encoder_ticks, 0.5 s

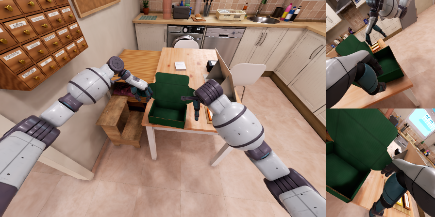R joints 55 30 -35 116 14 -98 43, 699 -160 886, -1 -9 -100, 99 -10 0, 119, tips 22 -13 152, 30 130 153, 6 130 154. L joints 75 38 -46 80 94 -81 -62, 760 175 885, -2 -8 -100, 0 100 -8, 30, tips 22 -33 153, 30 -83 155, 6 -83 155. Torso joints 466. Base. Head 4 48. Camera 202 5 1424, 67 5 -74, 7 -100 0
2672,2392,1650,3372,2211,937,2537,119,22,-13,152,30,130,153,6,130,154,2901,2478,1529,2963,3119,1127,1347,30,22,-33,153,30,-83,155,6,-83,155,466,0,0,2048,2094,2593

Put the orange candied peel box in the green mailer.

2680,2444,1672,3335,2248,988,2461,119,22,-13,152,30,129,153,6,131,154,2851,2502,1604,2954,3155,1230,1454,30,22,-33,153,30,-84,155,6,-83,154,466,0,0,2048,2096,2593
